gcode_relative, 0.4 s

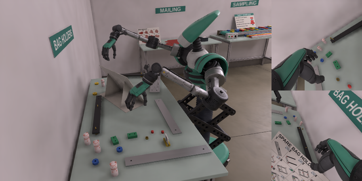R 679 -121 361, 0 1 -100, 75 66 1, 44, tips 15 17 124, 21 76 125, 4 76 125, -12 77 122, -27 79 110. L 566 397 232, 0 0 -100, -99 -14 0, 68, tips 15 -5 125, 21 -88 125, 4 -88 126, -12 -89 122, -28 -91 109. Base. Camera 656 1242 717, -9 -90 -43, -99 14 -7

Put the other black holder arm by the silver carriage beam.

T2 G91 G1 X0.1 Y0.2 Z-0.4
M100 (base) 1.2 0.0 -0.6
